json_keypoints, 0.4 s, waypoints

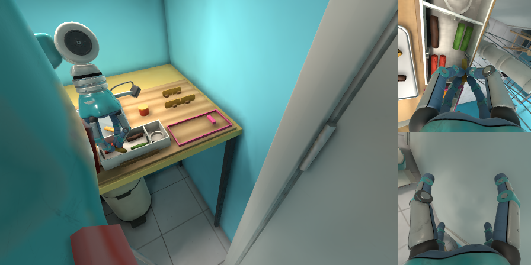R 189 -365 689, 73 16 -66, 38 -91 20, 126, tips 0 -73 123, 72 0 123, 0 72 123, -72 0 123. L 150 418 927, -9 -35 -93, 78 -61 15, 14, tips 0 12 120, 9 0 120, 0 -16 122, -15 0 122. Base. Head 52 43. Camera 127 65 1237, 45 57 -68, 78 -62 0
{"right": {"points": [100.9, -383.6, 768.8, 161.1, -298.3, 674.8, 215.9, -430.7, 703.3], "thumb": [0.0, -72.6, 123.2], "index": [72.4, 0.0, 123.3], "middle": [0.0, 72.4, 123.3], "ring": [-72.4, 0.0, 123.3]}, "left": {"points": [160.8, 459.4, 1038.8, 162.8, 407.7, 929.3, 136.5, 428.2, 924.3], "thumb": [0.0, 11.6, 120.4], "index": [9.1, 0.0, 119.7], "middle": [0.0, -15.6, 121.7], "ring": [-14.6, 0.0, 121.7]}, "base": [0.0, 0.0, 0.000], "head": [0.899, 0.752]}

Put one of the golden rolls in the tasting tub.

{"right": {"points": [100.4, -384.5, 767.9, 160.7, -298.2, 674.9, 215.9, -430.7, 702.5], "middle": [0.0, 72.3, 123.3]}, "left": {"points": [152.8, 461.1, 1022.8, 153.4, 412.5, 912.6, 137.2, 425.2, 908.9], "thumb": [0.0, 12.2, 120.7], "index": [9.6, 0.0, 119.4], "middle": [0.0, -10.6, 119.6], "ring": [-10.4, 0.0, 119.7]}, "base": [0.5, 0.0, 0.000], "head": [0.897, 0.750]}
